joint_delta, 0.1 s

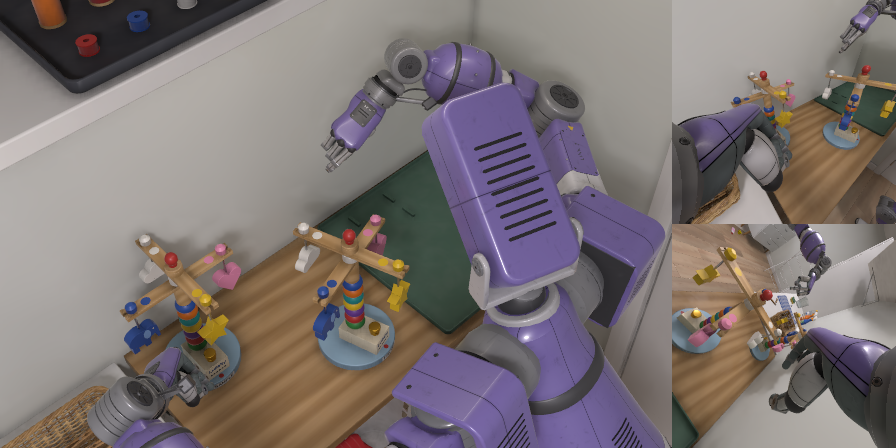R joints 117 54 -70 94 114 -70 -67, 543 -159 332, 48 11 -87, -15 99 4, 28, tips 15 17 124, 16 76 125, 6 44 74, -10 40 66. L joints 95 86 -60 98 126 -73 -9, 422 322 267, -25 -43 -87, -87 50 0, 0, tips 21 -44 81, 18 -47 124, 6 -44 74, -10 -40 66. Torso joints 459. Base. Camera -219 681 1344, 47 -50 -72, -77 -63 -6

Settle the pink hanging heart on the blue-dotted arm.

R486519503483513491460501t500500500i500501500m500500500r500500499 L498500499500500501499500t500500500i500499500m500500500r500500500 T501 B500500500
